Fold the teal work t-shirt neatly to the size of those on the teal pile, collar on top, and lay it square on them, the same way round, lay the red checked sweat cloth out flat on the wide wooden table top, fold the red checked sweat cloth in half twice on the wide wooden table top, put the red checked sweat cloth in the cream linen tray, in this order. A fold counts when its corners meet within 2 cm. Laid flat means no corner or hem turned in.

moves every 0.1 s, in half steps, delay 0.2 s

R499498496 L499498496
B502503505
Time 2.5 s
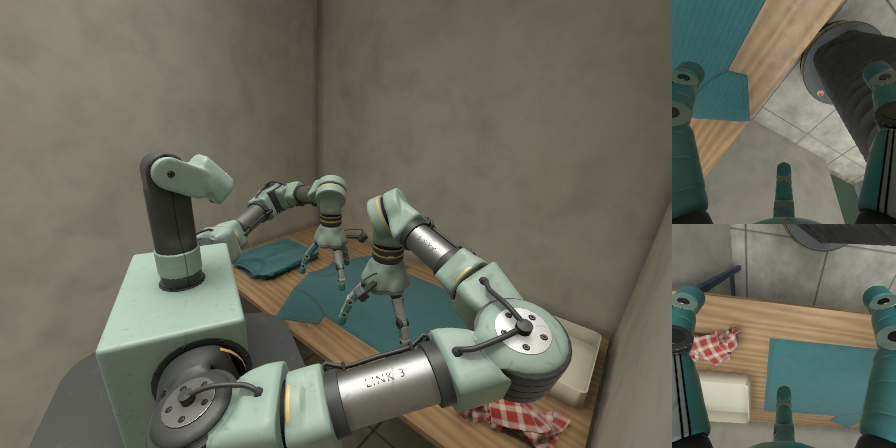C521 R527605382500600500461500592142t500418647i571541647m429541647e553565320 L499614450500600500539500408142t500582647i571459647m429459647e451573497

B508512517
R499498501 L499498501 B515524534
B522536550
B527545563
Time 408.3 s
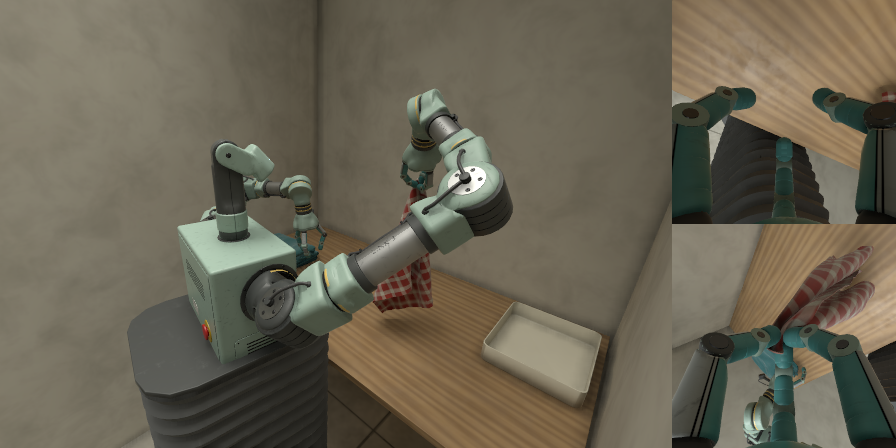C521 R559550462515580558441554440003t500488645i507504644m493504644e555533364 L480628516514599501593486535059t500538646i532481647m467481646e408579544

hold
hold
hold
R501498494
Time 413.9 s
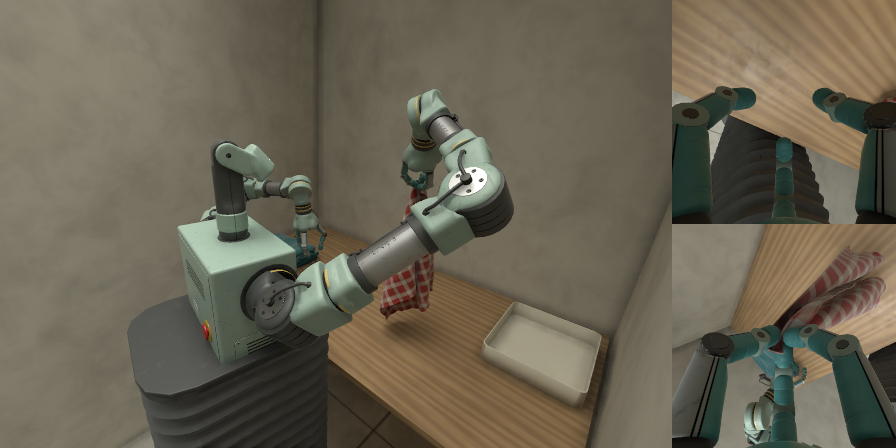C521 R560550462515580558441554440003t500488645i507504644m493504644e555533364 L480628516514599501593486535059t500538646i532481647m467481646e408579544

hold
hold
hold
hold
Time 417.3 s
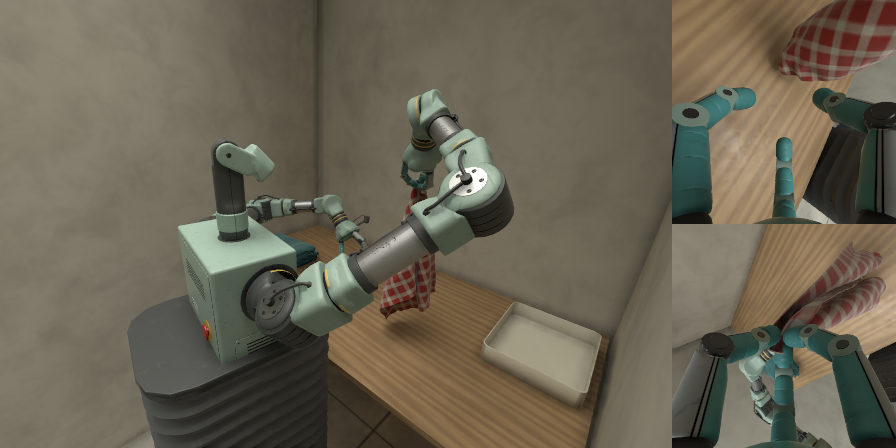C521 R560550462515580558441554440003t500488645i507504644m493504644e555533364 L529632509549567445526428435059t500538646i532481647m467481646e430599543

L538502493499532481500
L532500495500526484500
L525498496502520488500
L518498496500514491500
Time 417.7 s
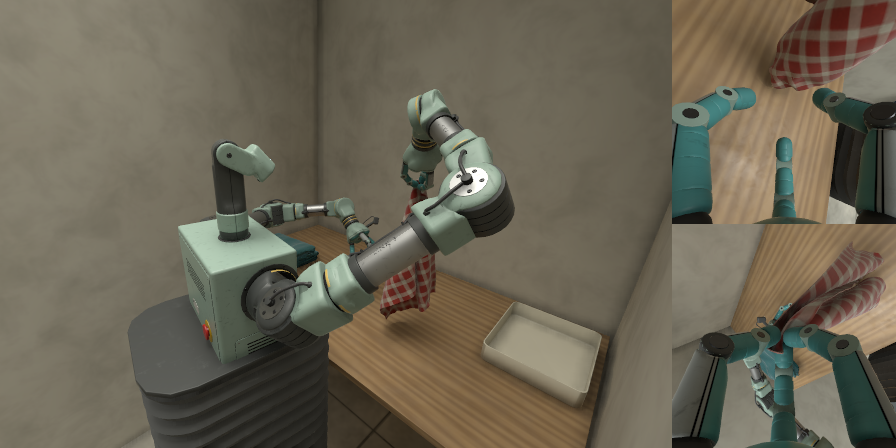C521 R560550462515580558441554440003t500488645i507504644m493504644e555533364 L537633508545561434502426433059t500538646i532481647m467481646e441602541

L509498496500508496500
hold
hold
hold
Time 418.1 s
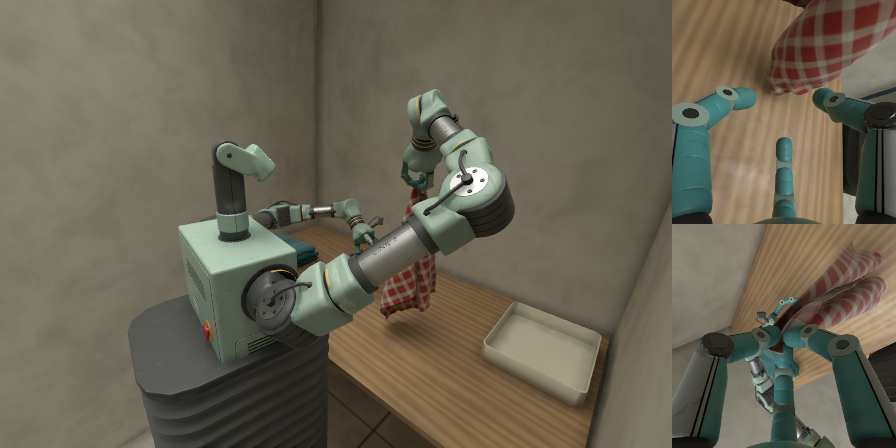C521 R560550462515580558441554440003t500488645i507504644m493504644e555533364 L541633507541558430491426434059t500538646i532481647m467481646e447603539

hold
hold
hold
L497498501
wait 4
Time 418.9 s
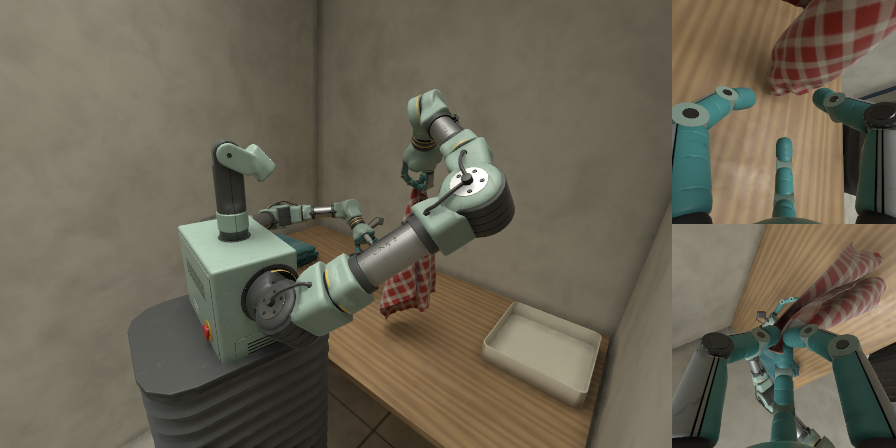C521 R560550462515580558441554440003t500488645i507504644m493504644e555533364 L541633507541558430491426433059t500538646i532481647m467481646e447603539

R499498497498492495500
R499498497496482486500
R499498497495468477500
R496498498494458469500
R496498498492446461500
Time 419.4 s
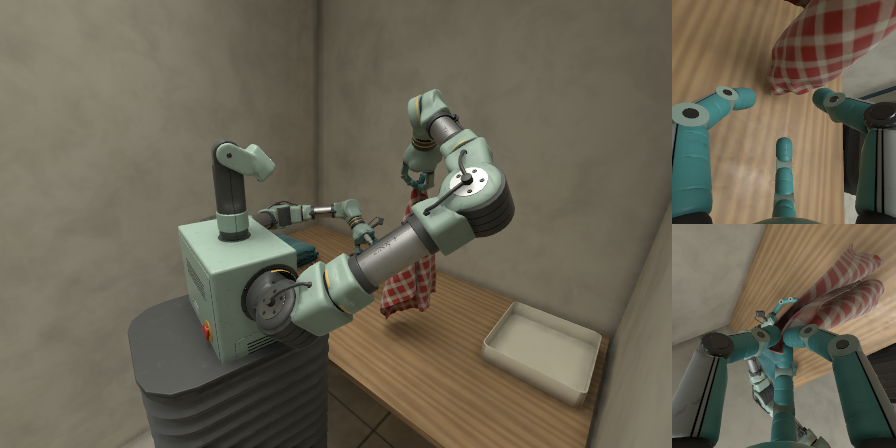C521 R560550462515580558445555438003t500488645i507504644m493504644e555533364 L541633507541558430491426434059t500538646i532481647m467481646e447603539

R496498498489436453500
R499498497487424445500
R499496497485418440500
R497496496484414437500
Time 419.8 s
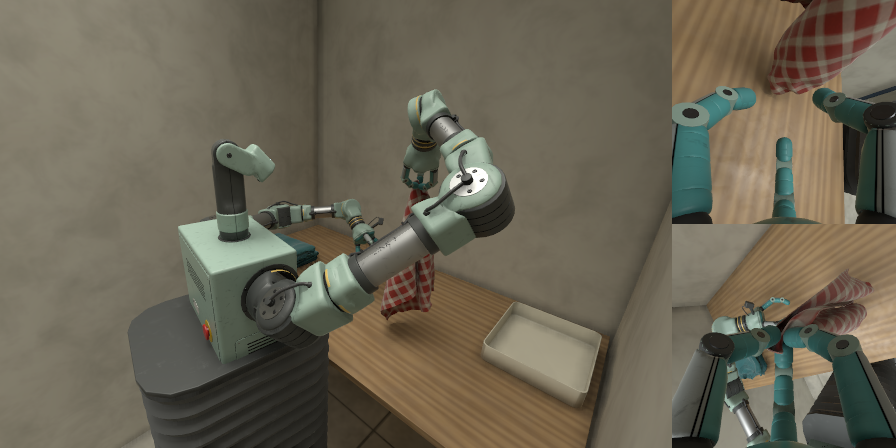C521 R560551462515580558477560423003t500488645i507504644m493504644e555533364 L541633507541558430491426434059t500538646i532481647m467481646e447603539

R497496496485412435500
R496498498485412435500
R499498497485412435500
R498498499484412437500
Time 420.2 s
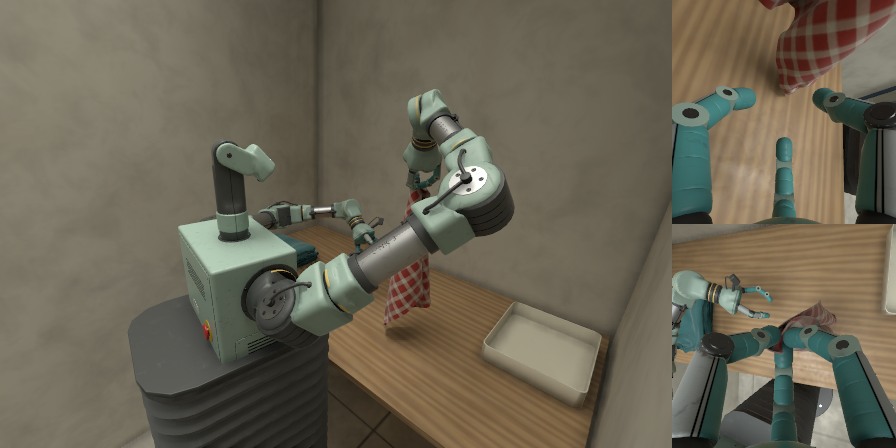C521 R560550462515580558536550421003t500488645i507504644m493504644e554532363 L541633507541558430491426434059t500538646i532481647m467481646e447603539

R499496497484412437500
R496496498484412437500e499496502
R497496496484412437500
R497498496485412435500i493495496
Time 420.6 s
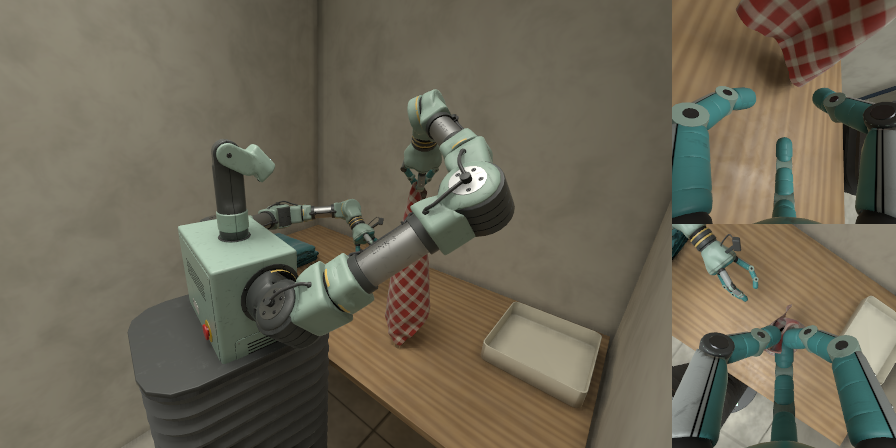C521 R560550462515580558584521449002t500488645i506504643m494504644e554532363 L541633507541558430491426433059t500538646i532481647m467481646e447603539

R499498497484412437500
R499498497485416440500
R498498499487422445500
R496498498488432450500
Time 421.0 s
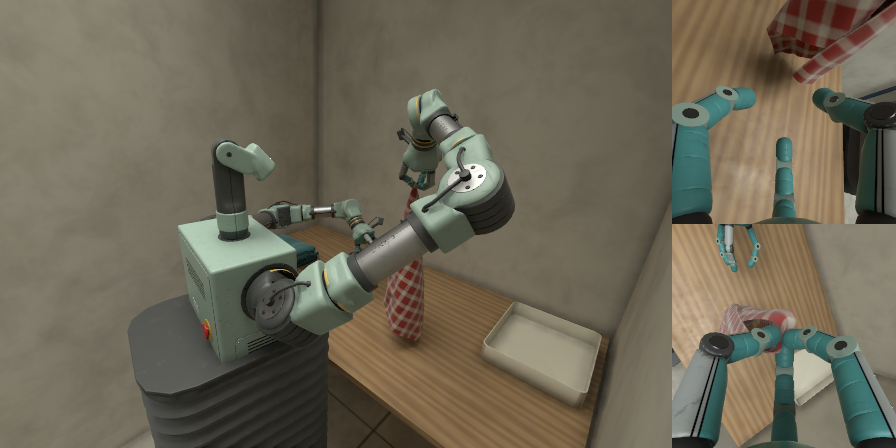C521 R560550461515580558599483498001t500488645i506504643m495504643e554532363 L541633507541558430491426433059t500538646i532481647m467481646e447603539

R496498498491442458500
R497498496493454467500 L497496496
R499498497495466477500
R499498497497480485500
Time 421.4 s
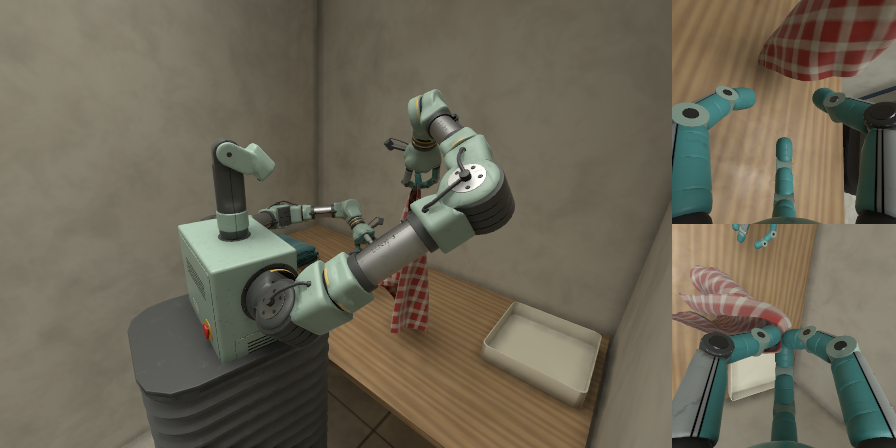C521 R560550462515580558582457539001t500488645i505504643m494504643e554532363 L541633507541558430491426434059t500538646i532481647m467481646e447603539

hold
hold
hold
hold
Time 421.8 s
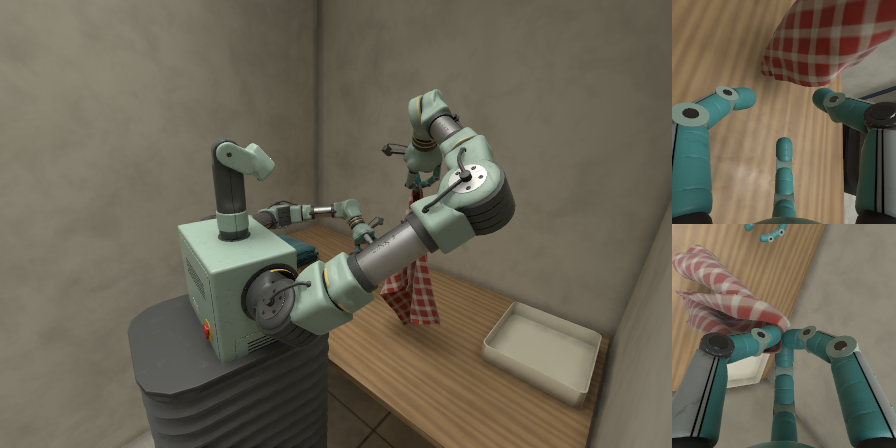C521 R560550462515580558570450552001t500488645i505504643m494504643e554532363 L541633507541558430491426433059t500538646i532481647m467481646e447603539

hold
hold
R496496498
hold
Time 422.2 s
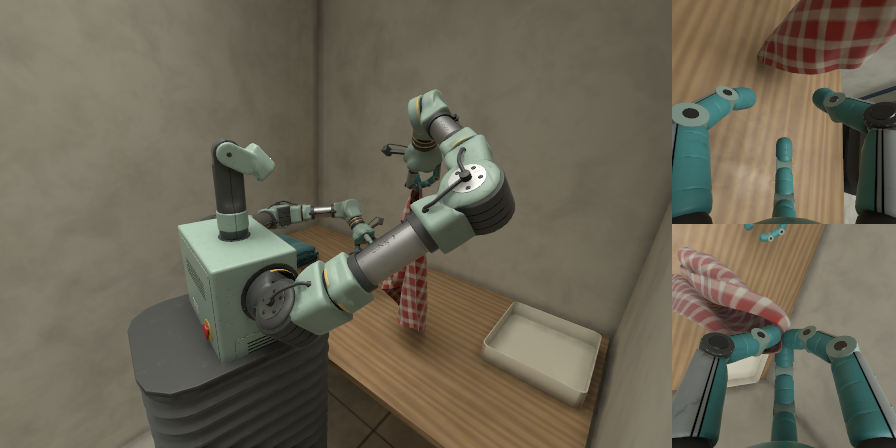C521 R560550462515580558569450552001t500488645i505504643m494504643e554532363 L541633507541558430491426434059t500538646i532481647m467481646e447603539

hold
hold
hold
hold
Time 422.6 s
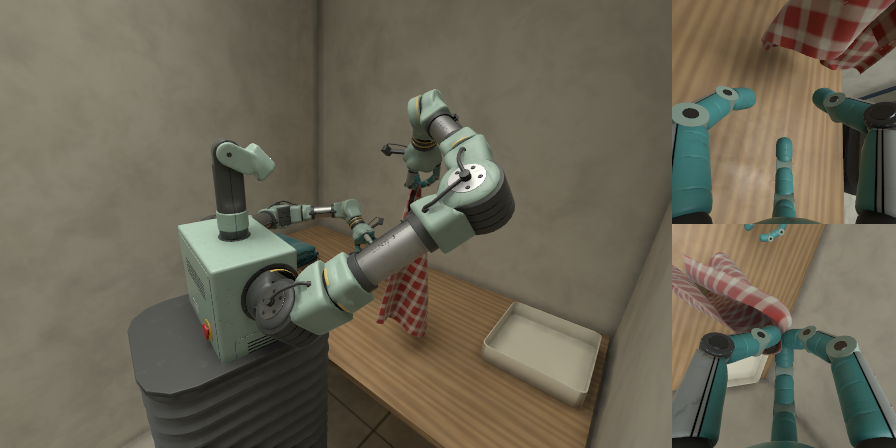C521 R560550462515580558570450551001t500488645i505504643m494504643e554532363 L541633507541558430491426434059t500538646i532481647m467481646e447603539

hold
hold
hold
hold
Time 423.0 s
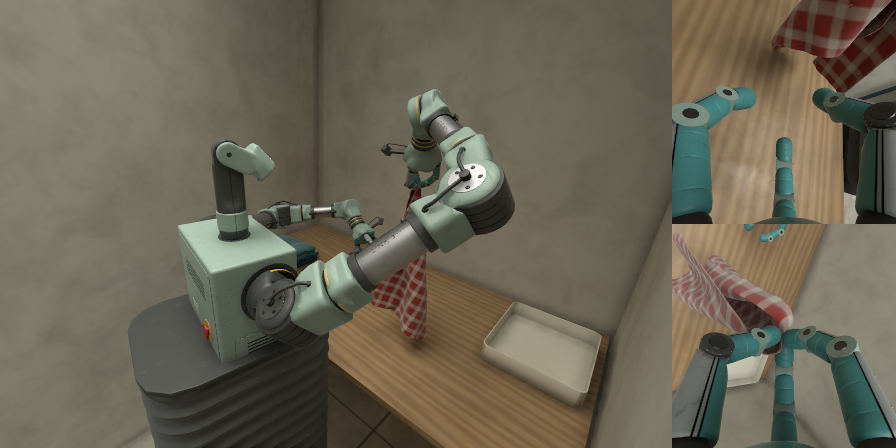C521 R560550462515580558570450551001t500488645i505504643m494504643e554532363 L541633507541558430491426434059t500538646i532481647m467481646e447603539

hold
hold
hold
hold
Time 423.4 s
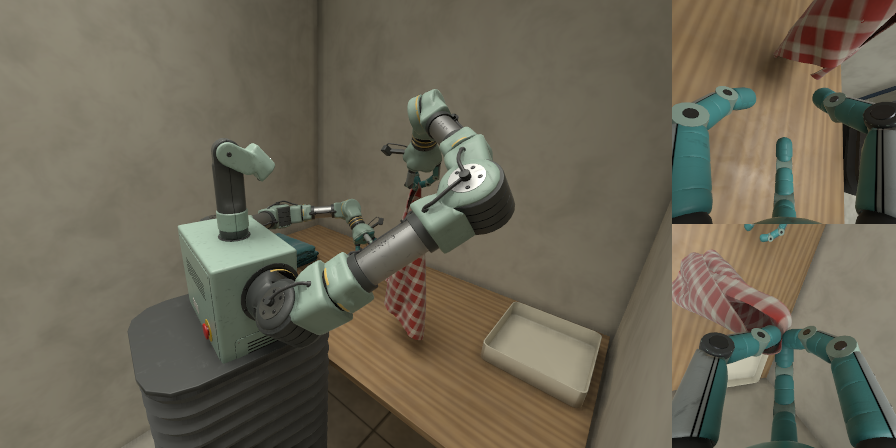C521 R560550462515580558570450551001t500488645i505504643m494504643e554532363 L541633507541558430491426434059t500538646i532481647m467481646e447603539

hold
hold
hold
hold
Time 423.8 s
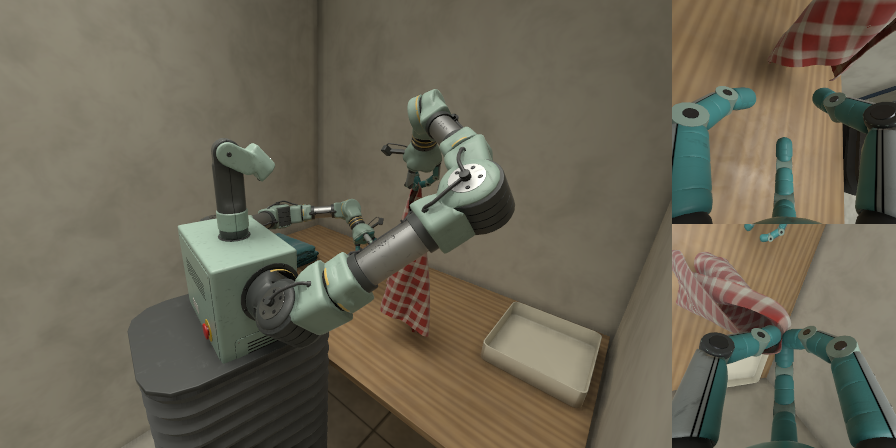C521 R560550462515580558570450551001t500488645i505504643m494504643e554532363 L541633507541558430491426434059t500538646i532481647m467481646e447603539

hold
hold
hold
hold
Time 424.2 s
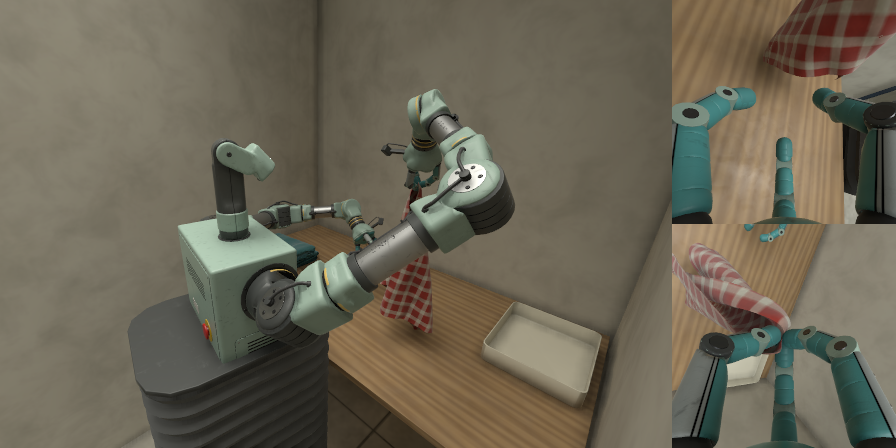C521 R560550462515580558570450551001t500488645i505504643m494504643e554532363 L541633507541558430491426434059t500538646i532481647m467481646e447603539

hold
hold
hold
hold
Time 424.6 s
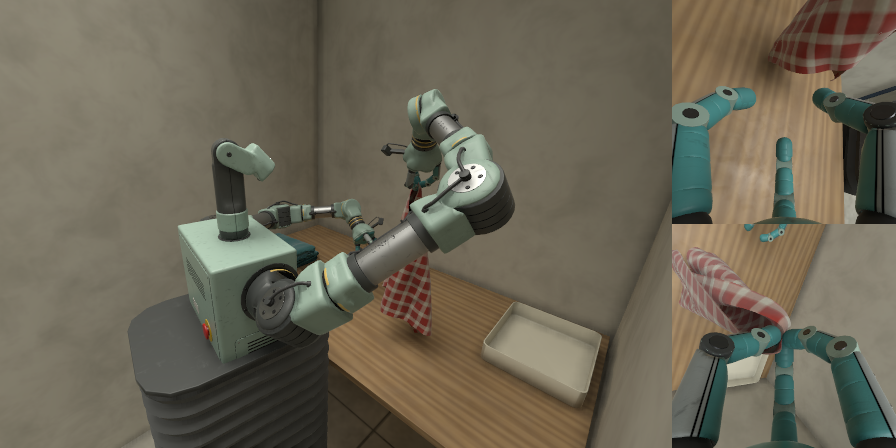C521 R560550462515580558570450551001t500488645i505504643m494504643e554532363 L541633507541558430491426434059t500538646i532481647m467481646e447603539

hold
hold
hold
hold
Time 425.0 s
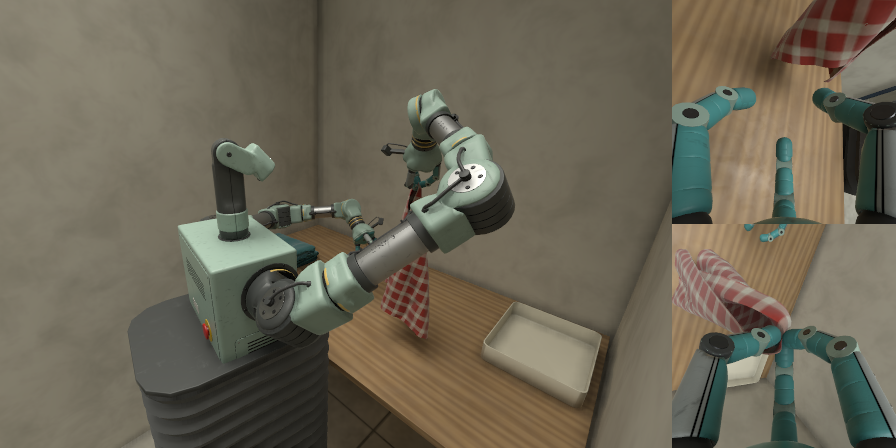C521 R560550462515580558570450551001t500488645i505504643m494504643e554532363 L541633507541558430491426434059t500538646i532481647m467481646e447603539

hold
hold
hold
hold
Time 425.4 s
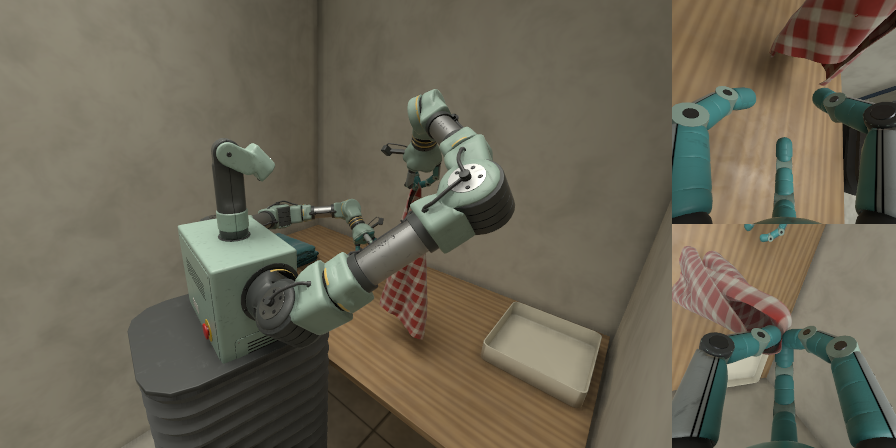C521 R560550462515580558570450551001t500488645i505504643m494504643e554532363 L541633507541558430491426434059t500538646i532481647m467481646e447603539

hold
hold
hold
hold
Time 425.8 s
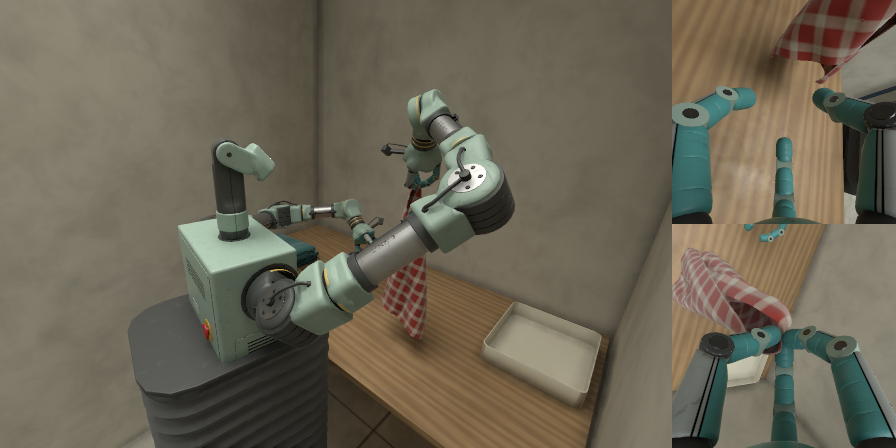C521 R560550462515580558570450551001t500488645i505504643m494504643e554532363 L541633507541558430491426434059t500538646i532481647m467481646e447603539

hold
hold
hold
hold
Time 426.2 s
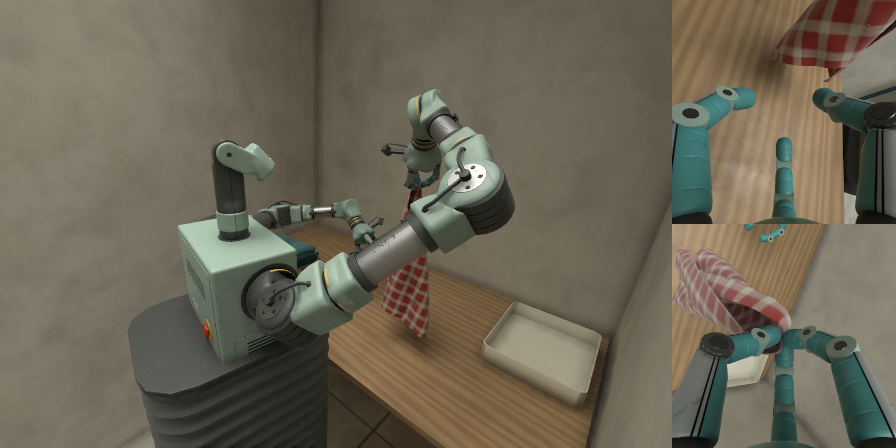C521 R560550462515580558570450551001t500488645i505504643m494504643e554532363 L541633507541558430491426434059t500538646i532481647m467481646e447603539

hold
hold
hold
hold
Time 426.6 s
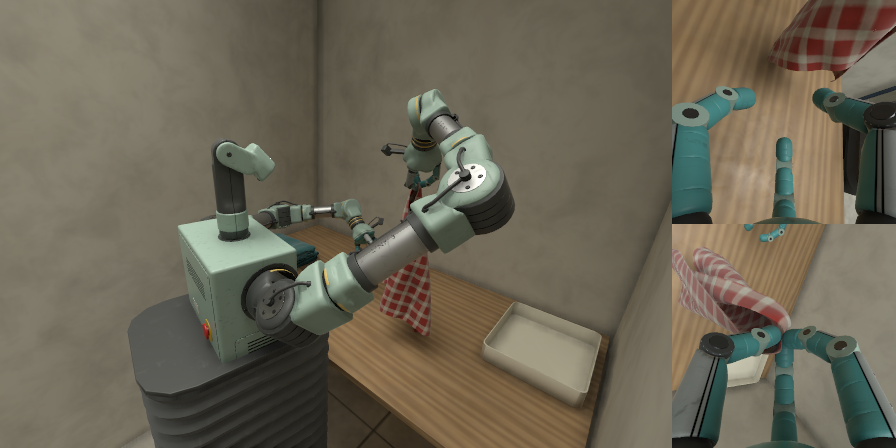C521 R560550462515580558570450551001t500488645i505504643m494504643e554532363 L541633507541558430491426434059t500538646i532481647m467481646e447603539

hold
hold
hold
hold
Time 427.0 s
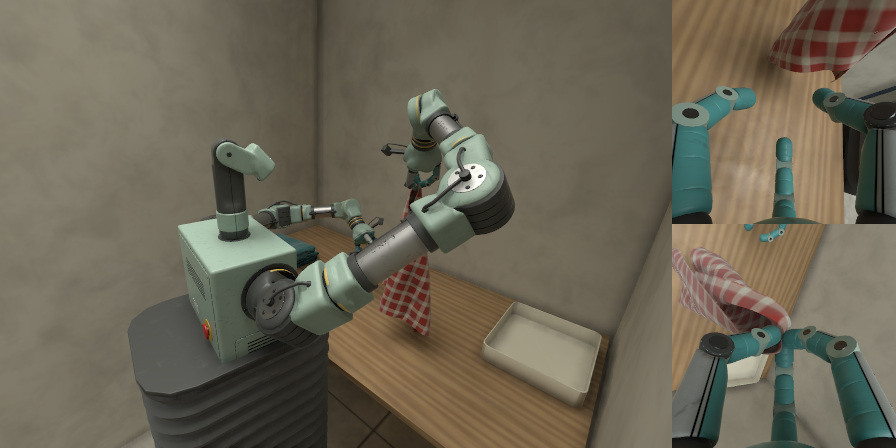C521 R560550462515580558570450551001t500488645i505504643m494504643e554532363 L541633507541558430491426434059t500538646i532481647m467481646e447603539

hold
hold
hold
hold
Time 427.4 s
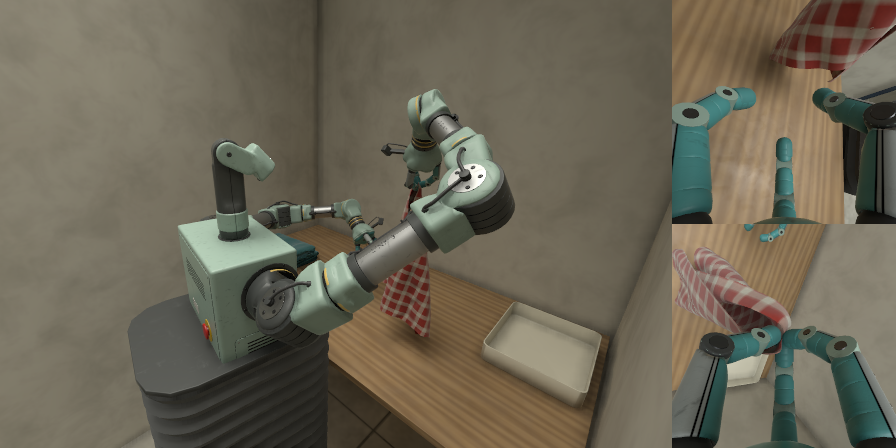C521 R560550462515580558570450551001t500488645i505504643m494504643e554532363 L541633507541558430491426434059t500538646i532481647m467481646e447603539

hold
hold
hold
hold
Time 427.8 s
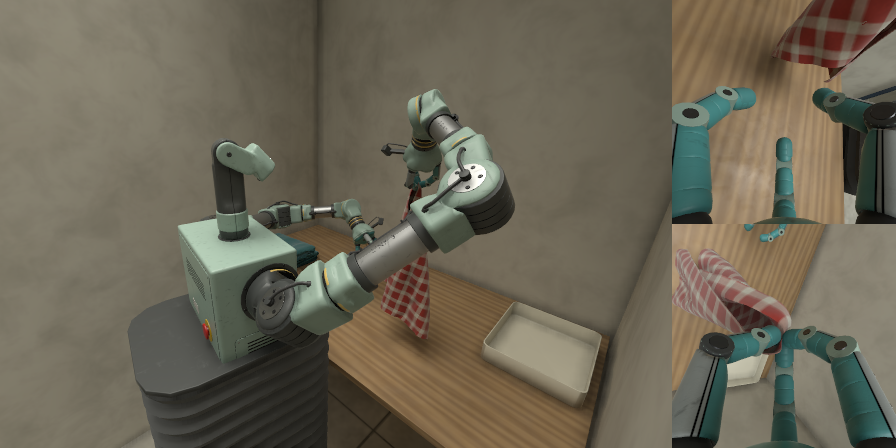C521 R560550462515580558570450551001t500488645i505504643m494504643e554532363 L541633507541558430491426434059t500538646i532481647m467481646e447603539

hold
hold
hold
hold
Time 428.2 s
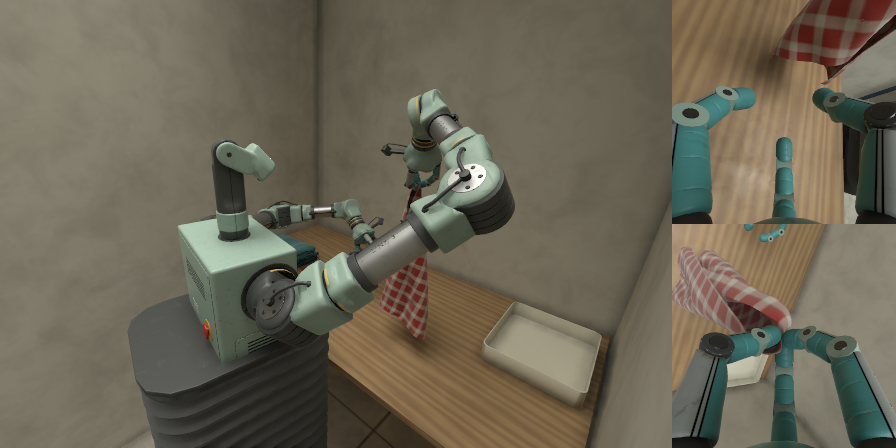C521 R560550462515580558570450551001t500488645i505504643m494504643e554532363 L541633507541558430491426434059t500538646i532481647m467481646e447603539

hold
hold
hold
hold
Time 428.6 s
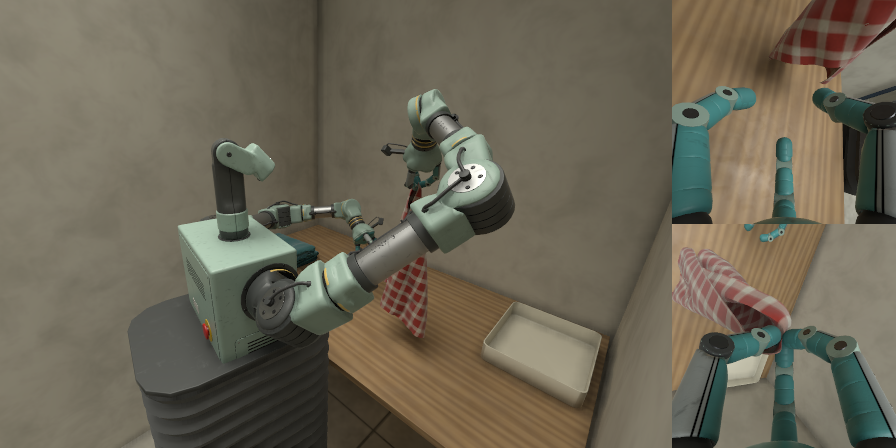C521 R560550462515580558570450551001t500488645i505504643m494504643e554532363 L541633507541558430491426434059t500538646i532481647m467481646e447603539

hold
hold
hold
hold
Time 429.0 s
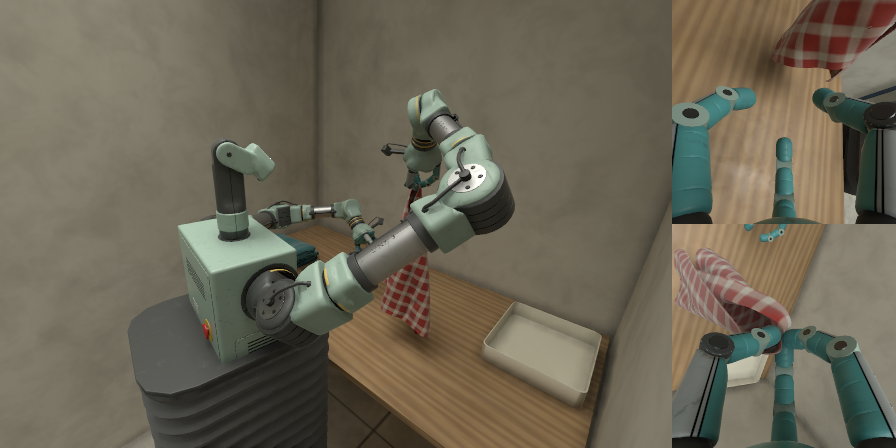C521 R560550462515580558570450551001t500488645i505504643m494504643e554532363 L541633507541558430491426434059t500538646i532481647m467481646e447603539

hold
hold
hold
hold
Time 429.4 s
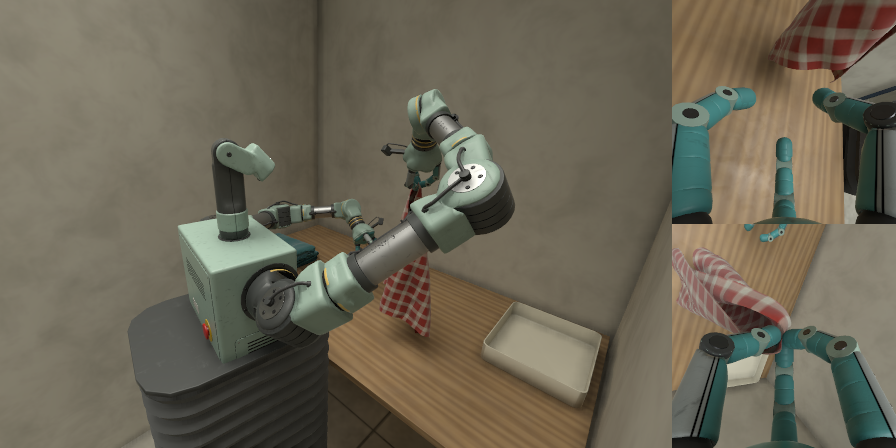C521 R560550462515580558570450551001t500488645i505504643m494504643e554532363 L541633507541558430491426434059t500538646i532481647m467481646e447603539

hold
hold
hold
hold
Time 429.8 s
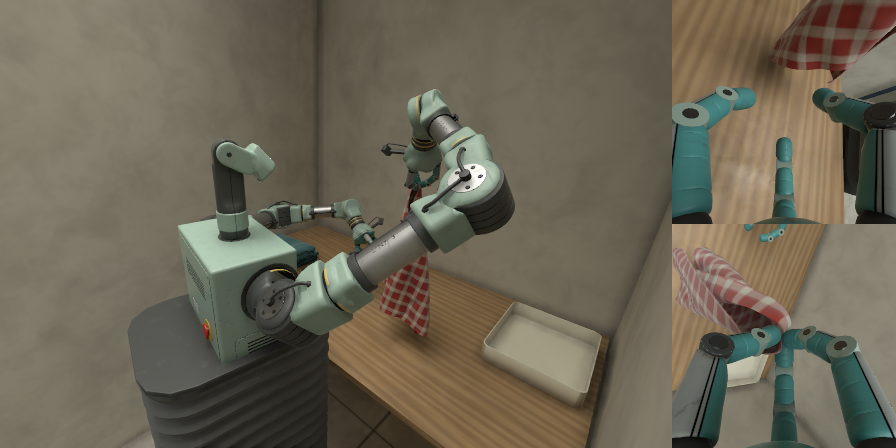C521 R560550462515580558570450551001t500488645i505504643m494504643e554532363 L541633507541558430491426434059t500538646i532481647m467481646e447603539

hold
hold
hold
hold
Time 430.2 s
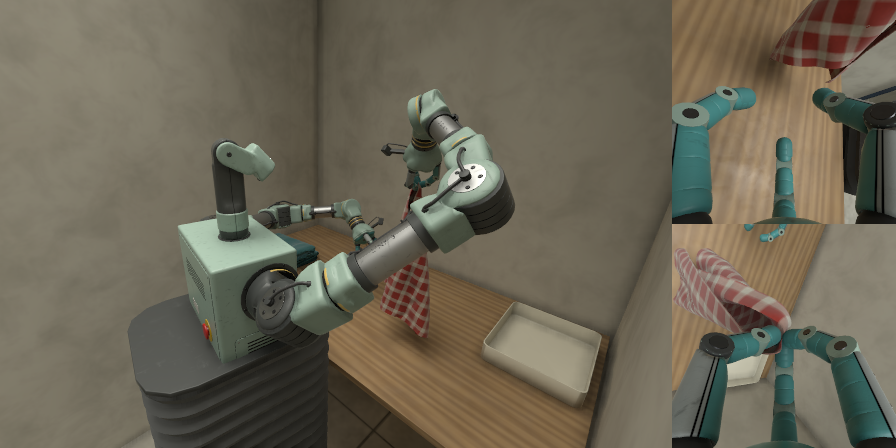C521 R560550462515580558570450551001t500488645i505504643m494504643e554532363 L541633507541558430491426434059t500538646i532481647m467481646e447603539

hold
hold
hold
hold
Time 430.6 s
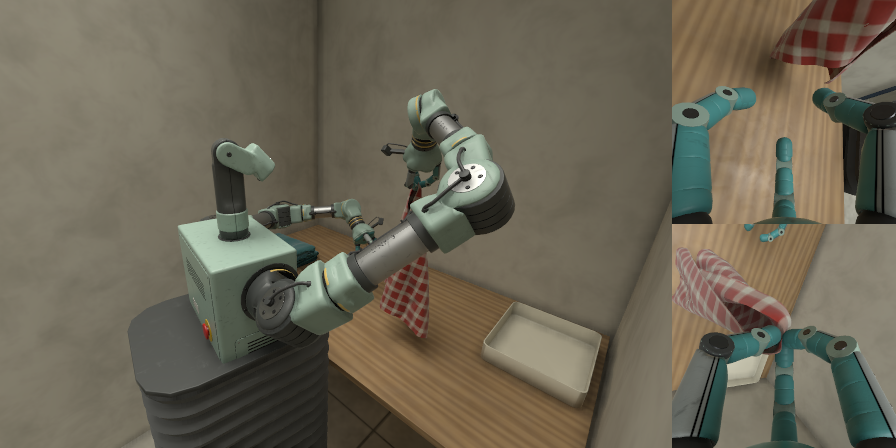C521 R560550462515580558570450551001t500488645i505504643m494504643e554532363 L541633507541558430491426434059t500538646i532481647m467481646e447603539

hold
hold
hold
hold
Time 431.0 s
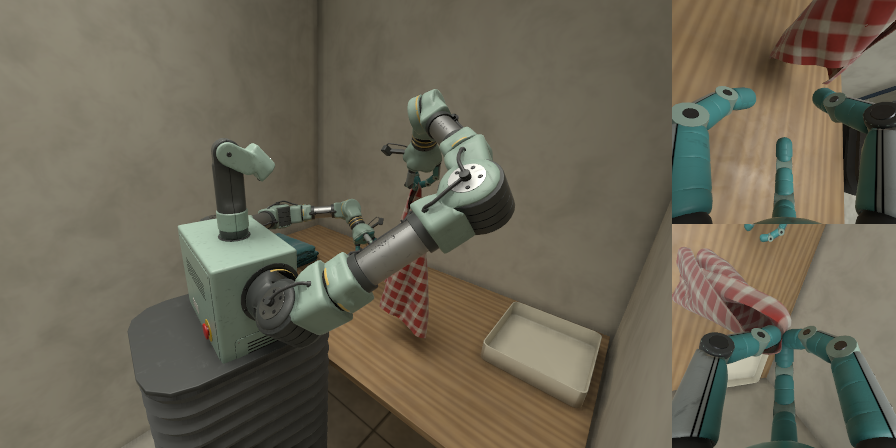C521 R560550462515580558570450551001t500488645i505504643m494504643e554532363 L541633507541558430491426434059t500538646i532481647m467481646e447603539

hold
hold
hold
hold
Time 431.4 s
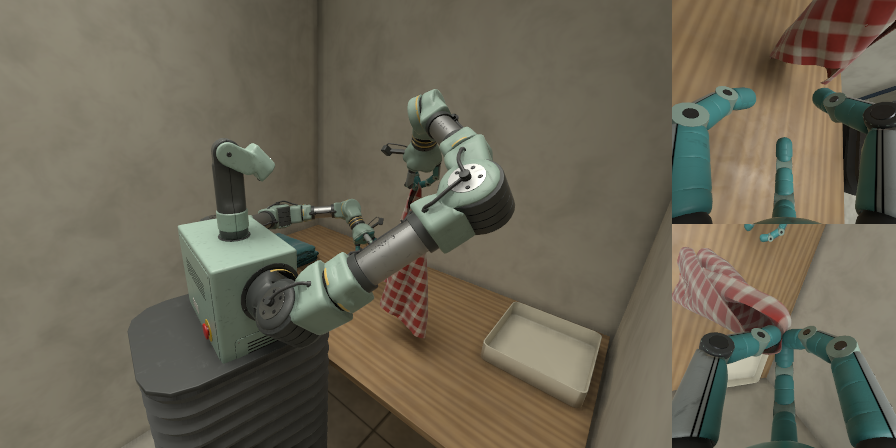C521 R560550462515580558570450551001t500488645i505504643m494504643e554532363 L541633507541558430491426434059t500538646i532481647m467481646e447603539

hold
hold
hold
hold
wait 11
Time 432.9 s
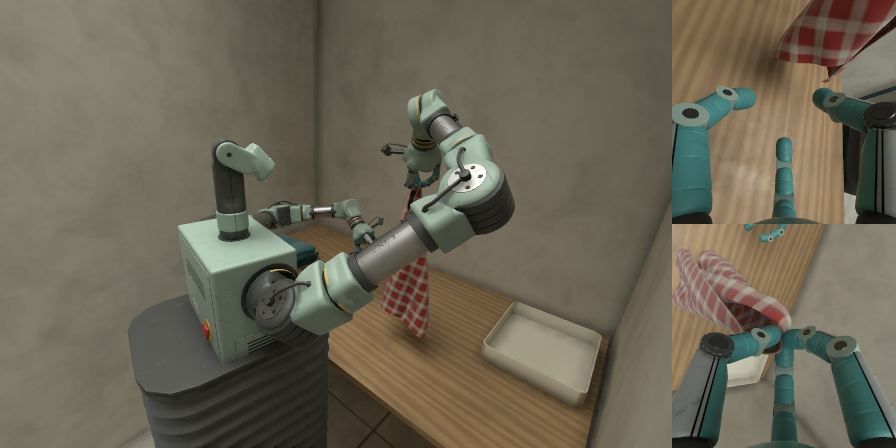C521 R560550462515580558570450551001t500488645i505504643m494504643e554532363 L541633507541558430491426434059t500538646i532481647m467481646e447603539

hold
hold
hold
hold
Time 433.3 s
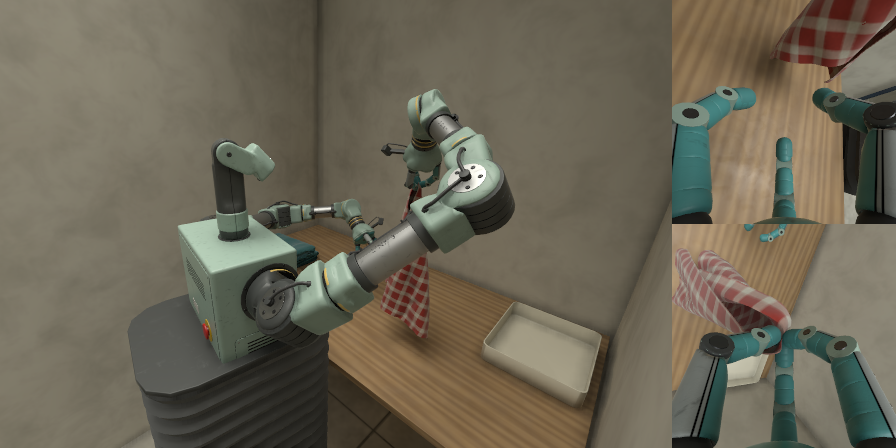C521 R560550462515580558570450551001t500488645i505504643m494504643e554532363 L541633507541558430491426434059t500538646i532481647m467481646e447603539

hold
hold
hold
hold
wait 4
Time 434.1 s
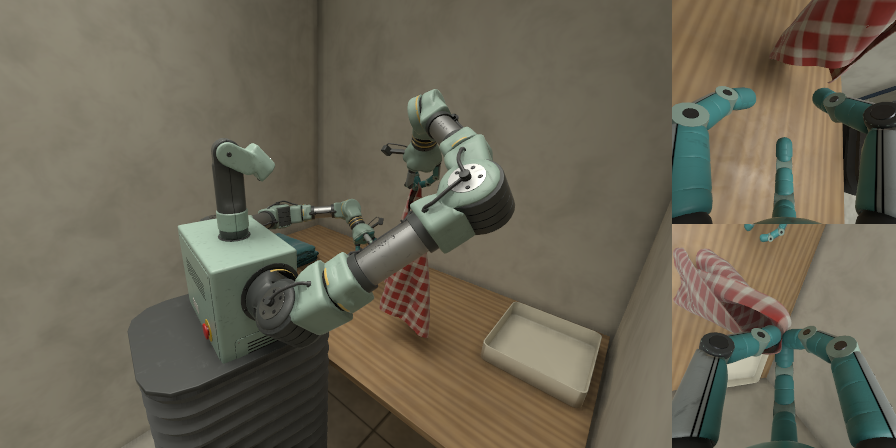C521 R560550462515580558570450551001t500488645i505504643m494504643e554532363 L541633507541558430491426434059t500538646i532481647m467481646e447603539

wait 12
L497498496499500502500
L496500495497498505500t500499500i499501500m501500500
L492502493492496510500i500500499
L490502492490492515500i500499500
L486504492485490519500i500499500
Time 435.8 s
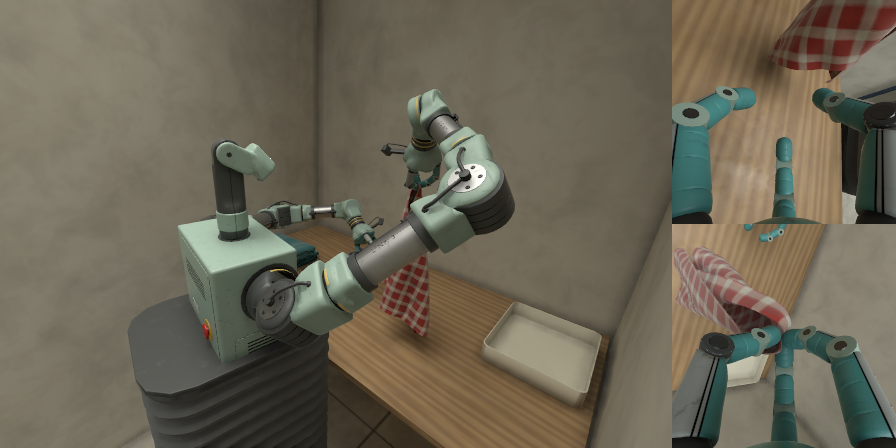C521 R560550462515580558570450551001t500488645i505504643m494504643e554532363 L541633507540558429492425434059t500537646i532482647m467481646e447603539

L485504490483488523500i499500500
L484506487479488525500i500501500
L484508484477486529500
L484510484477484530500
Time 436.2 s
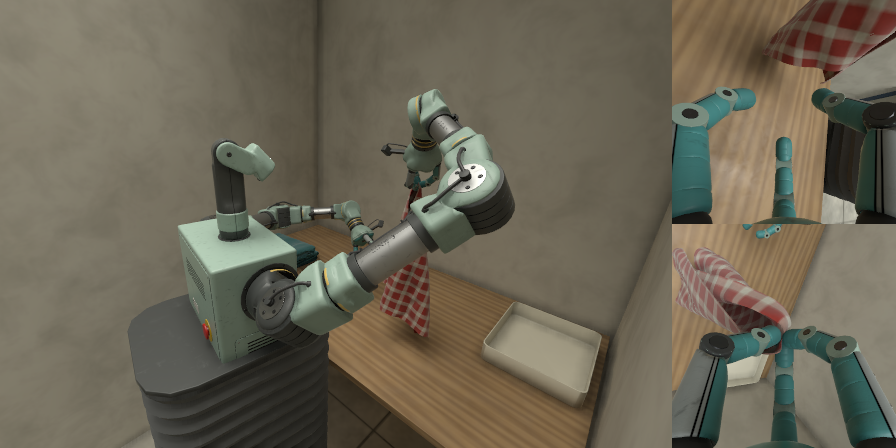C521 R560550462515580558570450551001t500488645i505504643m494504643e554532363 L539634506538556427505420441058t500537646i532481646m468481646e446603539

L483510481476482532500i499500500
L484508480475482534500t500496499i495503499m505503499
L484508480473482533500t500500501i499500500m500501500
L486510479473484533500t500497499i496502499m504503499
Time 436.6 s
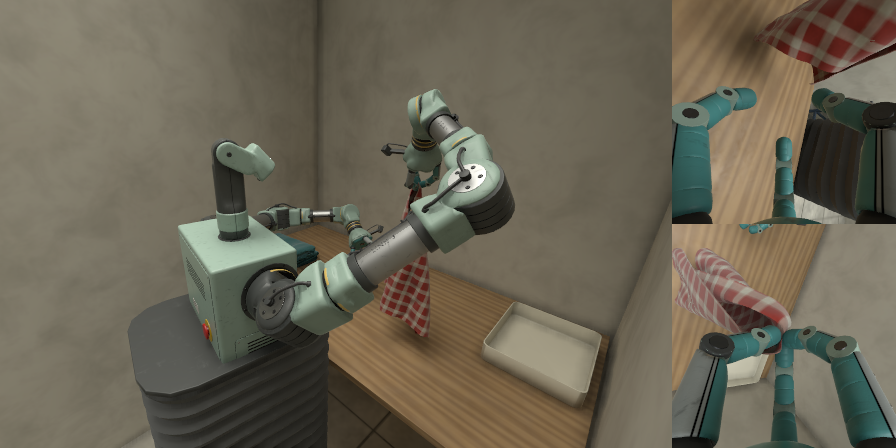C521 R560550462515580558570450551001t500488645i505504643m494504643e554532363 L536636503535553423525415453058t500537646i532482646m468481646e445605539

L486510479473484533500t500500501i500500501m501500500
L490508476475484534500i501499501m500499501
L490508476474482536500e501510498
L491508475474482536500e501510498
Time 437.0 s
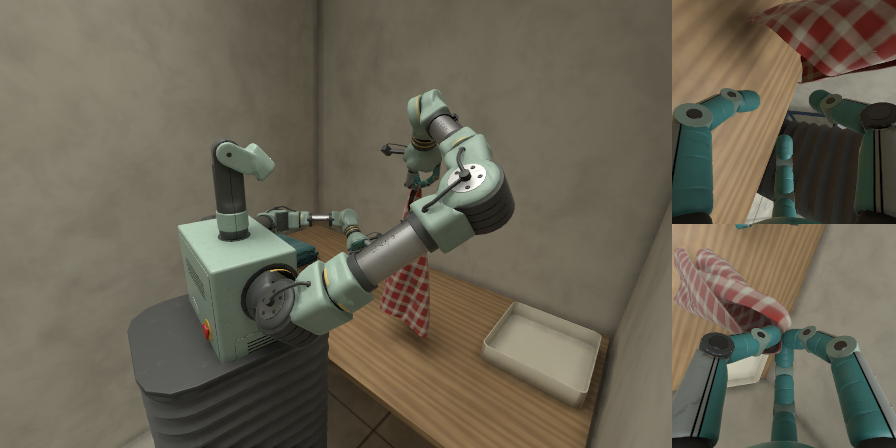C521 R560550462515580558570450551001t500488645i505504643m494504643e554532363 L534638500533547418545416470052t500535647i529483646m471483646e444608538

L493510476473482533500i500500499
L494508474473484533500i500501500m500501500
L495508472473482533500
L496506470475482534500t500500499
